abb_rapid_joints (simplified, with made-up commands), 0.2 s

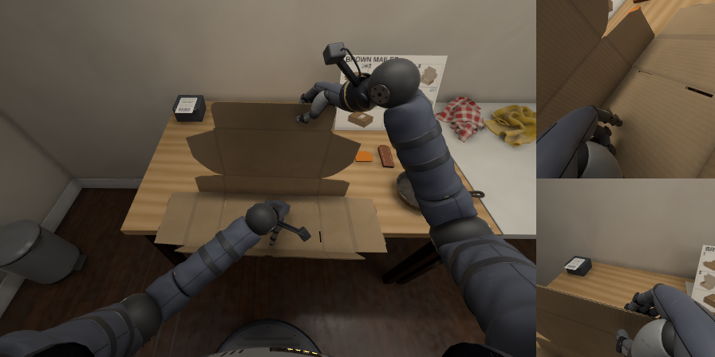R joints 46 25 -27 111 46 -86 59, 573 -73 1122, 2 58 -82, 100 -3 0, 15, tips 17 44 118, 21 71 125, 4 77 124, -13 84 122, -28 84 109. L joints 17 8 -50 97 2 -72 29, 455 -35 795, -4 2 -100, -91 40 5, 72, tips 15 12 123, 16 -107 123, 6 -44 74, -10 -40 66, -22 -40 59. Torso joints 759. Base. Head 0 52. Camera 125 1 1463, 62 0 -79, 0 -100 0
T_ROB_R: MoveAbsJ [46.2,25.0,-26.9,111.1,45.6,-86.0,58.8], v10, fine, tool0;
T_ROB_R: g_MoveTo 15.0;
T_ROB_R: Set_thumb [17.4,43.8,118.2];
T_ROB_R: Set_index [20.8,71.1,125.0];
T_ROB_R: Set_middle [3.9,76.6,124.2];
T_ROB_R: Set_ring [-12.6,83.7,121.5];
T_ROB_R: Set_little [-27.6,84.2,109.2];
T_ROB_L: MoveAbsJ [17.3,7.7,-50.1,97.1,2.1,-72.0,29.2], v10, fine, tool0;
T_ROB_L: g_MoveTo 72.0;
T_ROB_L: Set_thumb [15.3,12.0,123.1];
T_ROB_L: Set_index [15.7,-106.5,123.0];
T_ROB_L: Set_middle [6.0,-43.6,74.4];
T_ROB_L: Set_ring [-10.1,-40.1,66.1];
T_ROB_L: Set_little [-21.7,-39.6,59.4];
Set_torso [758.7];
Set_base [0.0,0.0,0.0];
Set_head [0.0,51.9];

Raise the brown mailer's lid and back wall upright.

T_ROB_R: MoveAbsJ [46.8,24.5,-27.2,110.2,45.5,-86.1,58.5], v30, fine, tool0;
T_ROB_R: g_MoveTo 0.0;
T_ROB_R: Set_thumb [18.4,60.2,111.4];
T_ROB_R: Set_index [20.8,55.1,120.8];
T_ROB_R: Set_middle [3.9,60.2,122.1];
T_ROB_R: Set_ring [-12.6,78.2,121.5];
T_ROB_R: Set_little [-27.6,82.7,109.2];
T_ROB_L: MoveAbsJ [17.5,7.5,-50.1,96.3,2.6,-72.4,29.0], v20, fine, tool0;
T_ROB_L: g_MoveTo 67.9;
T_ROB_L: Set_thumb [15.3,12.0,123.3];
T_ROB_L: Set_index [15.8,-97.5,125.5];
T_ROB_L: Set_middle [6.0,-43.6,74.7];
T_ROB_L: Set_ring [-10.2,-40.0,65.3];
T_ROB_L: Set_little [-21.4,-39.6,59.4];
Set_head [-0.1,51.9];
